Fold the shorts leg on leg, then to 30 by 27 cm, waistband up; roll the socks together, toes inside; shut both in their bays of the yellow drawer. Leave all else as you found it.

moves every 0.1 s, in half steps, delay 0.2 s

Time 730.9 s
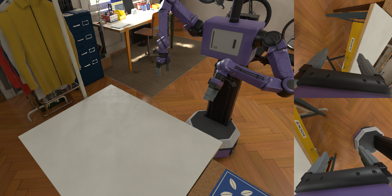C537 R522664540500600500567500574094e534556604 L585673470457582462445442440094e683646456

hold
hold
hold
hold
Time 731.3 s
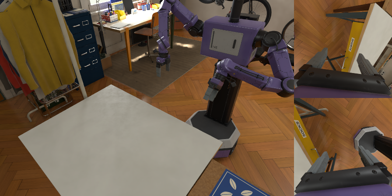C537 R522664540500600500567500574094e534556604 L585673470457582462445442440094e683646456

done
